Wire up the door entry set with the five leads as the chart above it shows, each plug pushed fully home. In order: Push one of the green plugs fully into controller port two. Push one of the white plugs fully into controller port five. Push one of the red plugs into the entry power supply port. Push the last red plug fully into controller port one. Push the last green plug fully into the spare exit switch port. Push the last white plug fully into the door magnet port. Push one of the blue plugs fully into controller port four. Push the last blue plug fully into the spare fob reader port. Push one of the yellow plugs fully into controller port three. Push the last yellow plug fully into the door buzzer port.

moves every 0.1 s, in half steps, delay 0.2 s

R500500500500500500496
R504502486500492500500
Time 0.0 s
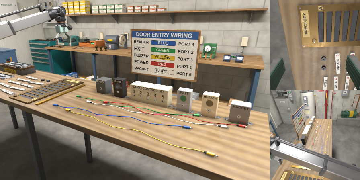C520 R363540619500600500450500413096e349490599

R512506467500478500492
R518510446500466500500
R521514434500458500496
R522516428500454500500
R524516426500452500496
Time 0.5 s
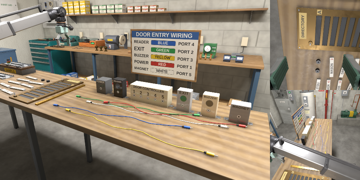C520 R366542610500600500468500405084e351492592

R524514426500452500500
R524514428500454500496
R524514426500454500500
R522516426500454500496
R522516426498452500500
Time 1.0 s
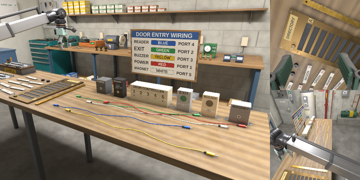C520 R371545596500600500498500400075e355495578

R522516428498452500496
R524514428500452500500
R524514426500454500496
R524514426500454500500
R524516426500454500496
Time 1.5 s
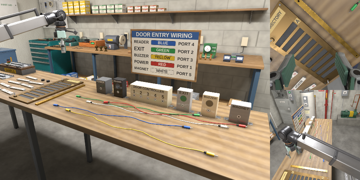C520 R376549579500600500536500407063e359498563

R524516428500454500500
R524516426500452500496
R524514428498452500500
R524514426498452498496
R524516428500454500500
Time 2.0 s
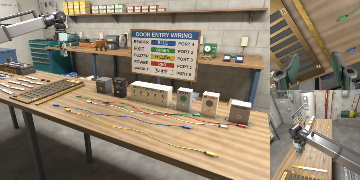C520 R381551565500600500563501422054e363501549

R522516426500454500496
R522516426500454500500
R522516426500452500496
R524514428500452500500
R524514428500452500496
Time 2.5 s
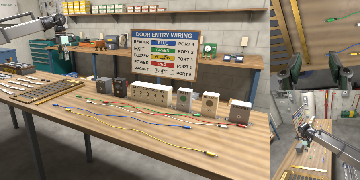C520 R386555550500600500585500448042e366504535

R524514428498454500500
R524516426498454500496
R524516426500454500500
R524516426500452500496
R522514426500452498500
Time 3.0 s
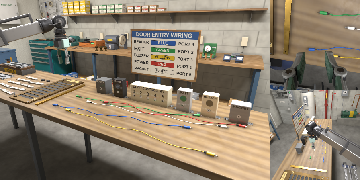C520 R391558534500600500598500479034e371507521

R522514426500454498497
R522514430500456500500
R521514434500458500500
R517510452498466500500
R509506471
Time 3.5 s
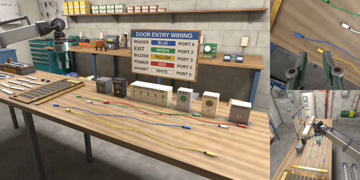C520 R395561519500600500599500513026e374510508

hold
hold
hold
hold
B503500503
B509500507
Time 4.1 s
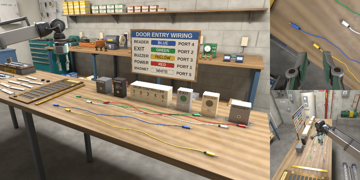C520 R397562516500600500598500521026e375510505

B515500512
B521500516
B527499521
B532499525
B538499529
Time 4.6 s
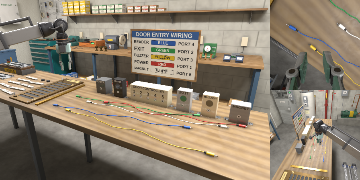C520 R400562520500600499597500526026e379510508

B543497533
B548495537
B553494540
B557492543
B561489545
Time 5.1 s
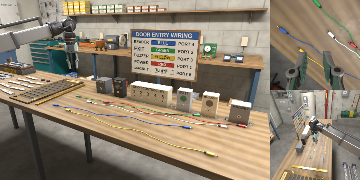C520 R409562529500600499593500538026e389510514

B564486547
B567484550
B568481552
B569477553
B570474553
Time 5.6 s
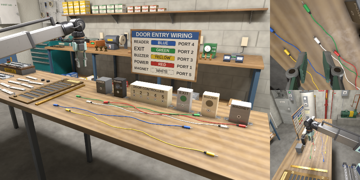C520 R419562538500600499583500556026e401510520

B569471553
B567469553
B565467553
B563465552
B560463550
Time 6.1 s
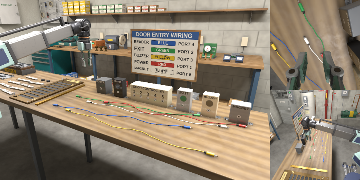C520 R424562542500600499571500571026e411510522

B556462548
B551463546
B547464544
B542465541
B537466538
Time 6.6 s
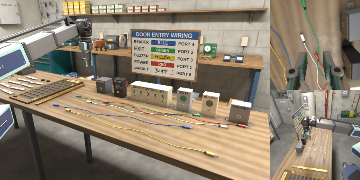C520 R425562541500600500559500581026e416510519

B533469534
B528472531
B523475527
B519479522
B515483517
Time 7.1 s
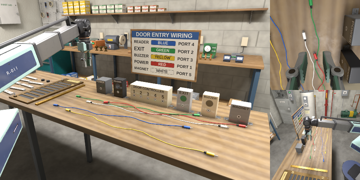C520 R423562538500600500548500588026e417510515

B511487513
B507492509
hold
hold
hold
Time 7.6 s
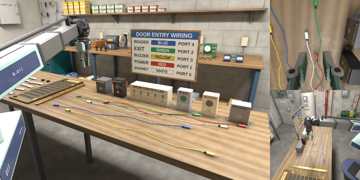C520 R422562536500600500544500590026e417510513

hold
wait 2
R489524507
R476550514
R461582522
R451600527
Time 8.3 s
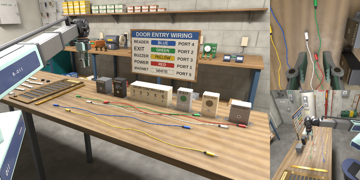C520 R420565537500600500544500590026e415513513

R446612530
R444616532500498500500
R444618532
R446614530
R453600525
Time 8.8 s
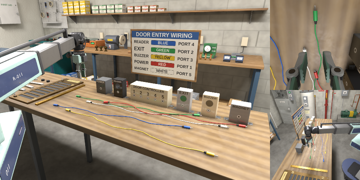C520 R411585543501600499544500590026e406533519

R464578520502500502500
R477548512
hold
R496506502
hold
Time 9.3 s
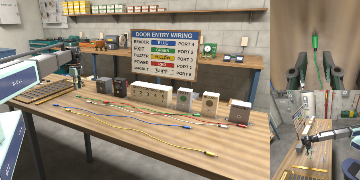C520 R403603547500600500544500590026e400546523

hold
R500518500
R500538502
R500558502
R500564502
R500556500
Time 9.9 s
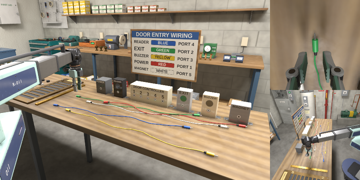C520 R402607547500600500544500590026e400551523

R500544500
R500524500
hold
hold
R500502500500500500490
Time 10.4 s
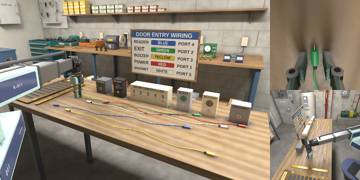C520 R402616548500600500544500590026e400558523

R500502500500500500490
R500502500500500500490
R500502500500500500482
hold
hold
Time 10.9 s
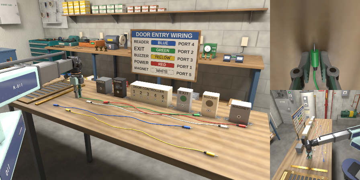C520 R402616548500600500544500590016e400558523

hold
hold
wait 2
R500474500500504500500
R502446500500510500500
R513424495500524500500
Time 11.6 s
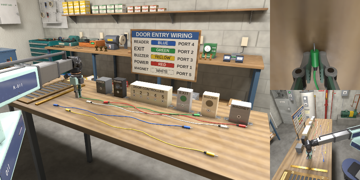C520 R402615548500600500544500590011e400557523

R528422487500536500500
R551438477500544500500
R570458469500548500500
R589480461500548500500
R599492457500548500500
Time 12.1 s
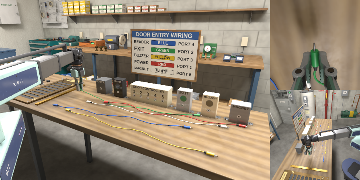C520 R411601544500600500567500574011e406545520

R608498453500548500500
R608498453500548500500
R610500454498548498500
R608500453498548498500
R610500454498550498500
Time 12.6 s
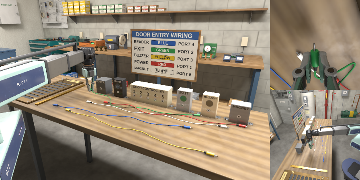C520 R431601535499600500587500549011e425544511

R610500452500550500500
R610500452500548500500
R608500451500548500500
R608500453500548500500
R608500453500548500500
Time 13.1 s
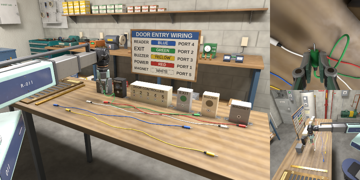C520 R454601525500600500599500516011e445544502

R608500453500548498500
R608500453500548498500
R608502453498548498500
R605504455500548500500
R601512463500548500500
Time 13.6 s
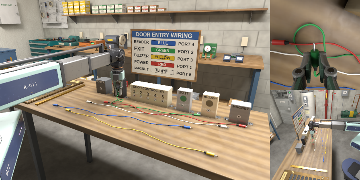C520 R477601515500600500598500480011e464544494

R592520470500544500500
R578534482498536500500
R563542491498526500500
R541534496
R520518498500506498500
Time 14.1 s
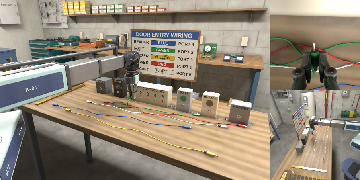C520 R497607510499600500587500451011e481549490

hold
hold
hold
R508500517
R517498532
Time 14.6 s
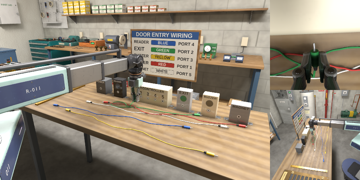C520 R498608509500600500587500450011e483551489

R522498541
R522498539
R519498532
R515498526
R508500517
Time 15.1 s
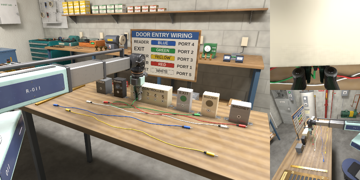C520 R502608517500600500587500450011e487550496

hold
hold
hold
hold
R505498511
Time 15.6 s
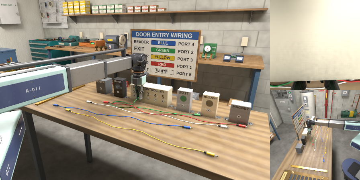C520 R503608518500600499587500450011e488551498

R510498517
R514498524
R514498524
R512498521
hold
R507500511
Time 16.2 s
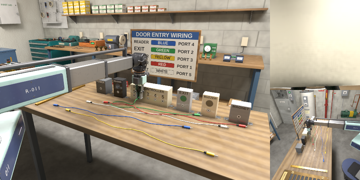C520 R504608519499600498587500450011e490551501

R502500504
R502500502
hold
hold
R503498508
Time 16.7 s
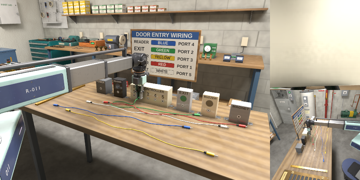C520 R504608519500600499587500450011e489551500

R507498513
R510498517
R512498521
R514498524
R510498517
R503498506
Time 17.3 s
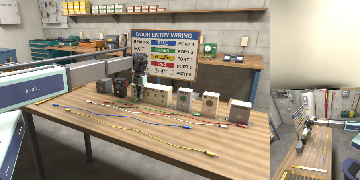C520 R504608520499600498587500450011e490551501

R498498498
R496498496
hold
hold
R496498496500500500515
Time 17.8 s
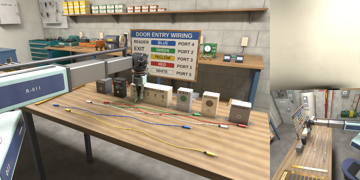C520 R504608520500600500587500450011e489551500

hold
hold
hold
hold
hold
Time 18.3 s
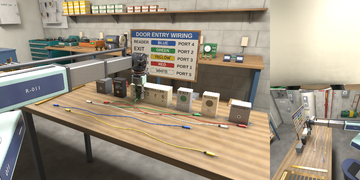C520 R504608519500600500587500450026e489550499

R497488494
R488466483
R479448472500494500500
R469440468500486500500
R461444470500474502500
R456448477500464502500
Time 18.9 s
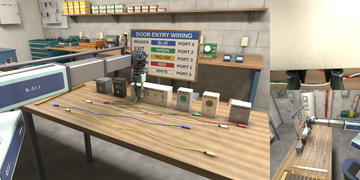C520 R501601516501600500588500453026e486544496

R452450481500458500500
R449454484500454500500
R445458488500454500500
R439464491500454500500
R436472499500454500500
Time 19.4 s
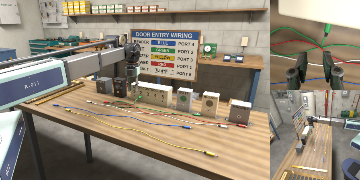C520 R491590512500600500598500480026e477535491

R439480501500454500500
R443486506500454500500
R445490508500454500500
R442492512500452500500
R440496514500452500500
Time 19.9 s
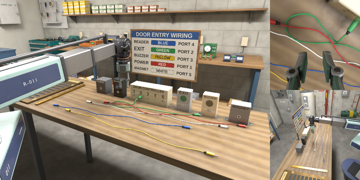C520 R479586512500600500599500511026e465531490

R436498517500452502500
R434498517500454502500
R432498519500454500500
R434500519500454500500
R434500519500452500500
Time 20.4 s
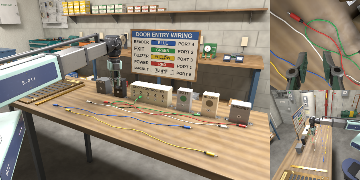C520 R466585515500600500590500544026e453531493

R434500519500452500500
R434502519500454500500
R434504519500454500500
R436510517500454500500
R438514515500452500500
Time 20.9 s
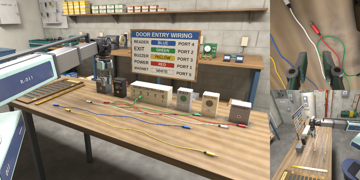C520 R451585519500600500567500574026e441531496

R440520514500456502500
R442526514500462502500
R436540515500472502500
R426560516
R426572514500494500500
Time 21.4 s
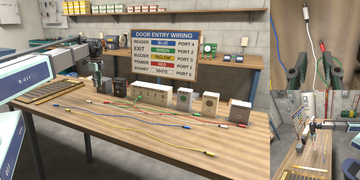C520 R439589522500600500544500590026e430535499

R436574511
R457556505
R478534502
hold
hold
